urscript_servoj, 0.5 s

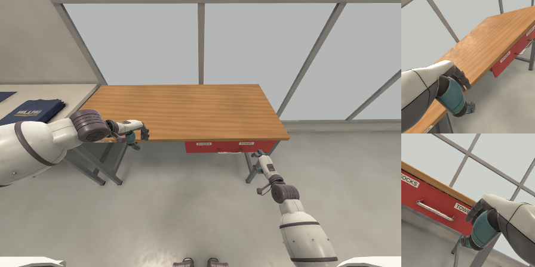R joints -5 20 5 110 30 -15 -5, 575 -334 764, 60 10 -79, 80 0 60, 44, tips 21 26 154, 30 90 155, 6 90 154. L joints 55 75 -54 128 49 -56 41, 563 294 974, 0 -2 -100, -96 29 -1, 40, tips 21 -27 153, 30 -88 155, 6 -88 154. Torso joints 526. Base. Head 0 49. Camera 158 0 1499, 66 0 -75, 0 -100 0
servoj([-0.0887, 0.3514, 0.0938, 1.9175, 0.5285, -0.2682, -0.0932]) # right
rq_move(161) # right
set_thumb([0.021, 0.026, 0.154]) # right
set_index([0.030, 0.090, 0.155]) # right
set_middle([0.006, 0.090, 0.154]) # right
servoj([0.9524, 1.3115, -0.9376, 2.2426, 0.8597, -0.9695, 0.7157]) # left
rq_move(169) # left
set_thumb([0.021, -0.027, 0.153]) # left
set_index([0.030, -0.088, 0.155]) # left
set_middle([0.006, -0.088, 0.154]) # left
set_torso([0.526])
set_base([0.000, 0.000, 0.0000])
set_head([0.0005, 0.8492])

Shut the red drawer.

servoj([-0.2374, 0.3532, 0.1433, 2.0524, 0.5304, -0.2618, -0.0769]) # right
rq_move(160) # right
set_thumb([0.022, 0.025, 0.154]) # right
servoj([0.9533, 1.3097, -0.9379, 2.2416, 0.8595, -0.9721, 0.7150]) # left
rq_move(168) # left
set_thumb([0.021, -0.028, 0.153]) # left
set_middle([0.005, -0.089, 0.155]) # left
